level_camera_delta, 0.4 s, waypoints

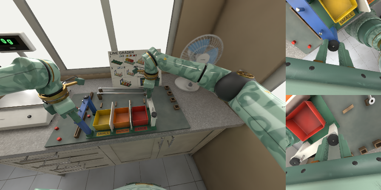R 37 378 395, -1 100 1, 22 -1 98, 24. L -278 344 221, 0 100 0, 73 -1 -69, 25. Base. Camera 533, 0 69 72, 100 0 0

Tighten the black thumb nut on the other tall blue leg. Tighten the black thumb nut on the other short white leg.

R499501501500525500476 L500500500500527500475 B500500500
